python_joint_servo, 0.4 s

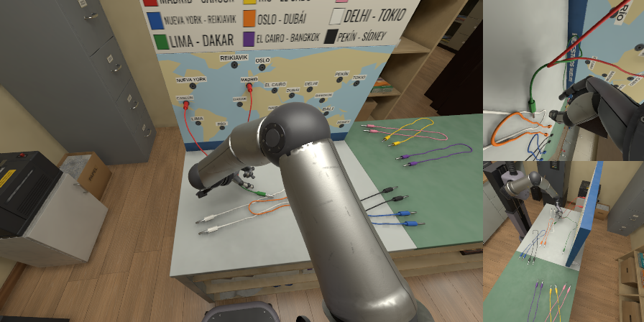R joints 122 -9 33 95 -88 -80 87, 490 -78 71, -19 -71 -68, 97 -26 0, 15, tips 12 20 104, 13 58 105, 6 36 63, -8 34 55. Torso joints 769. Base. Head -6 49. Camera 129 -7 589, 66 -7 -75, -10 -99 0
arm.servo_j([2.138, -0.165, 0.584, 1.651, -1.536, -1.390, 1.511])
arm.gripper.move(0.015)
arm.move_thumb(0.012, 0.020, 0.104)
arm.move_index(0.013, 0.058, 0.105)
arm.move_middle(0.006, 0.036, 0.063)
arm.move_ring(-0.008, 0.034, 0.055)
torso.move(0.769)
base.move(0.000, 0.000, 0.000)
head.move(-0.100, 0.850)

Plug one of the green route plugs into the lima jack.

arm.servo_j([2.080, -0.173, 0.580, 1.614, -1.536, -1.401, 1.547])
arm.move_middle(0.006, 0.036, 0.062)
